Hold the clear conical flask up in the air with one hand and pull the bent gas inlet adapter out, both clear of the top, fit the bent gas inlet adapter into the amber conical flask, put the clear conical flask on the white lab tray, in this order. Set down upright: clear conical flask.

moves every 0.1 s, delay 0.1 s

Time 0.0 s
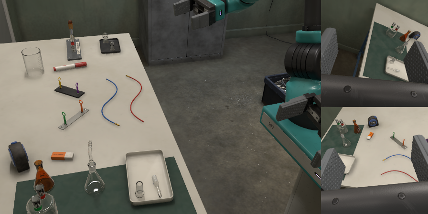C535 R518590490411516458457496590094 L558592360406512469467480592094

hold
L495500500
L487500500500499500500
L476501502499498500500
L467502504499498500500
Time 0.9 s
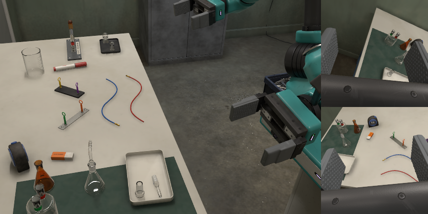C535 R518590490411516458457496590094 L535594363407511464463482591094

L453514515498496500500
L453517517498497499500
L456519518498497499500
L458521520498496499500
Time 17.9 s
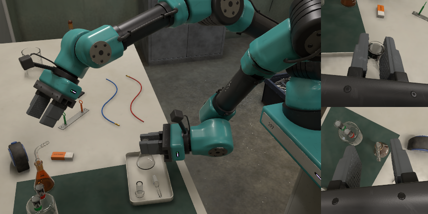C535 R431623410452568444424500565042 L489652421401513504504500600019

L500505500
hold
hold
L500501500500500500528
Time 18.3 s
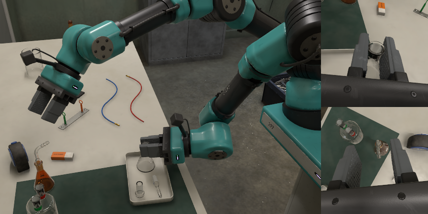C535 R431622410452568444424500565042 L489654421401512504504500600019

hold
hold
hold
hold
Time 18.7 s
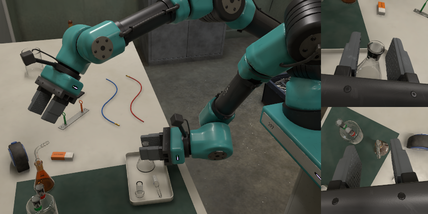C535 R431622410452568444424500565042 L489654421401512504504500600042

hold
L504499500
L511497500
L519493499
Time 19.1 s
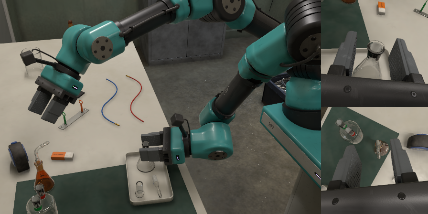C535 R431622410452568444424500565042 L490654421401512504504500600047

L528488499
L530482499
L527476499
L521476499
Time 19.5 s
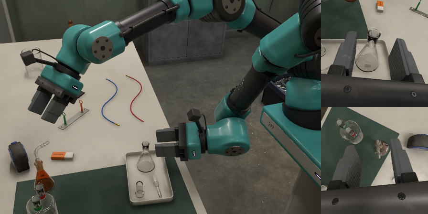C535 R431622410452568444424500565042 L501649421401512504504500600047

L514482499
L507490499
L502496500
hold
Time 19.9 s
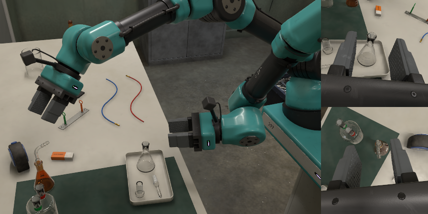C535 R431622410452568444424500565042 L508641420401512504504500600047

hold
L500500500
hold
hold
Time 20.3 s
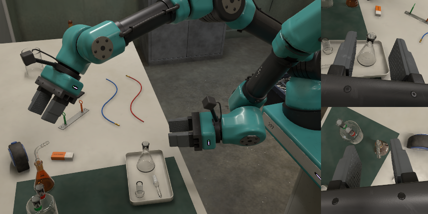C535 R431622410452568444424500565042 L508641420401512504504500600047

hold
hold
hold
hold
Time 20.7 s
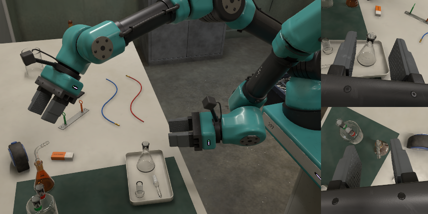C535 R431622410452568444424500565042 L508641420401512504504500600047

done
